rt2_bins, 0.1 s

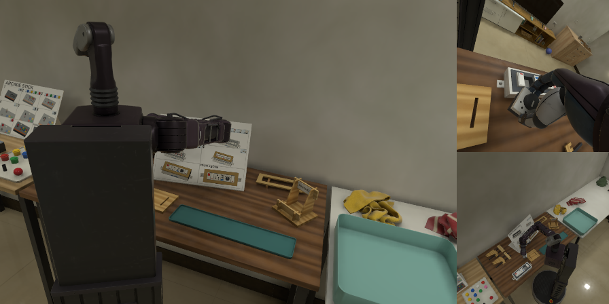R 359 -23 122, 0 0 -100, -38 92 0, 39, tips 13 13 104, 20 65 105, 5 65 105, -9 36 47, -18 35 43. Base. Camera -726 -153 722, 88 -20 -44, -19 -98 7

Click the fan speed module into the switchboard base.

0 124 139 125 128 128 145 177 128 128 128 128 128 128 128 128 128 128 128 128 128 128 128 128 128 128
